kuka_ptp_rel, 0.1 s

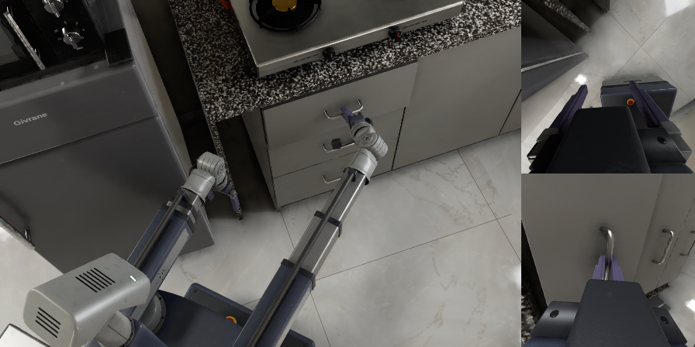R joints 4 134 134 52 -55 24, 864 -68 112, 62 60 -51, -36 -36 -86, 10. L joints 0 12 18 0 -90 0, 480 170 -5, 0 0 -100, 0 -100 0, 80. Torso joints 334. Camera -94 -434 1635, 38 29 -88, 46 -88 -9

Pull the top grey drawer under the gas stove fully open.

R: PTP_REL {A1 1.36, A2 -5.9, A3 -5.9, A4 0.55, A5 -1.08, A6 -1.00}
R: GRIP(0.0)
